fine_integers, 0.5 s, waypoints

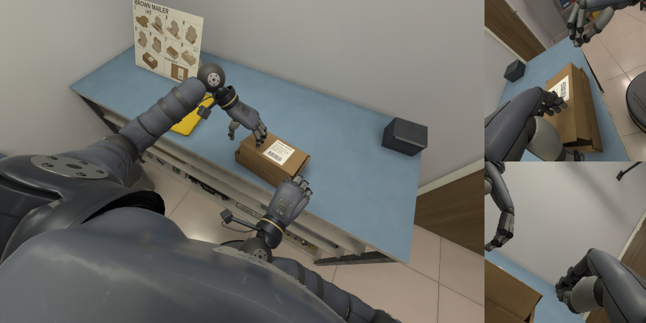R 363 -2 965, 78 -12 -61, 61 -9 79, 0, tips 14 39 123, 22 48 125, 4 50 124, -12 51 122, -27 53 110. L 450 185 944, -6 0 -100, -15 99 1, 75, tips 15 -2 125, 21 -92 126, 4 -91 125, -12 -93 122, -27 -94 108. Base. Head 26 60. Camera 109 29 1451, 45 22 -87, 44 -90 0
36289,-163,96453,17805,15297,7484,0,1356,3934,12350,2159,4803,12483,437,4952,12437,-1214,5113,12179,-2737,5297,10961,45045,18527,94358,2294,-30684,-35,7506,1536,-151,12467,2075,-9186,12581,368,-9128,12534,-1228,-9255,12166,-2739,-9370,10756,0,0,0,4549,10472

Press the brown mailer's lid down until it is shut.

36278,-527,96692,17802,15273,7484,0,1454,4302,12247,2224,5062,12467,439,4958,12444,-1214,5130,12187,-2727,5224,10948,44219,18583,91707,2348,-30376,-1195,7484,1513,-237,12412,2070,-9182,12584,369,-9146,12535,-1233,-9213,12165,-2737,-9376,10779,4,0,4,4548,10465
